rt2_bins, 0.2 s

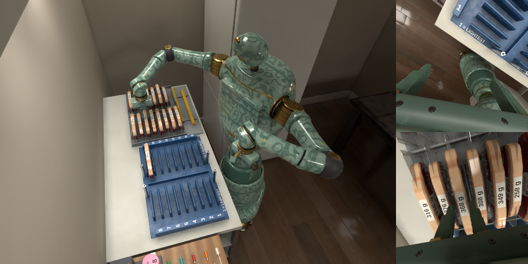R 480 -387 121, 0 0 -100, -94 35 0, 26. L 343 275 245, 0 0 -100, 0 -100 0, 110. Base. Camera 863 689 1131, -40 -56 -72, -82 58 0

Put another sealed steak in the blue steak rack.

0 128 128 117 128 128 128 195 128 128 128 128 128 128 0 128 128 128
